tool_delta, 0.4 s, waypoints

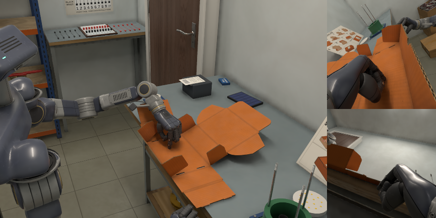R 81 745 742, 55 7 83, 5 -100 5, 0, tips 21 44 80, 17 48 124, 6 43 74, -10 40 66, -22 39 60. L 21 712 1038, 11 97 -20, -66 22 72, 0, tips 21 -44 80, 17 -48 124, 7 -43 74, -10 -40 66, -22 -38 60. Base. Camera 727, 0 47 88, 100 0 0

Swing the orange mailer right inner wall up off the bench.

R496553508505509500500t500500500i500500500m500500501r500500500l500500500 L499501512499500500500t500500500i497484503m500500500r500500500l500500500 B500500500
